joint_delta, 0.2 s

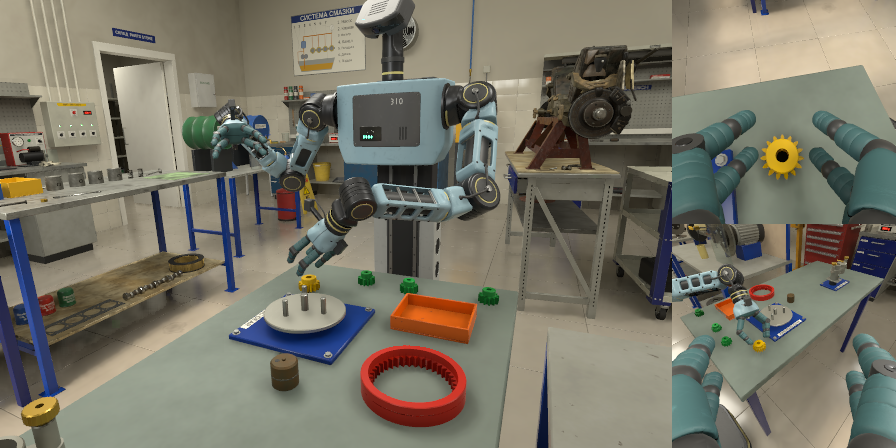R joints -24 29 66 134 -69 91 -128, 329 -345 317, 64 66 -39, 72 -70 -1, 112, tips 19 -66 131, 19 66 131, -19 66 131, -19 -66 131. L joints 36 9 -44 80 -111 79 -151, 455 -77 66, -14 -67 -73, -98 21 0, 46, tips 19 31 131, 19 -31 131, -19 -31 131, -19 31 131. Torso joints 717. Base. Camera 1226 390 382, -87 -43 -25, -44 90 -3

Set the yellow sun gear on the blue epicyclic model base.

L490499497484498479483501t500500500i500500500m500500500r500500500 B500500500
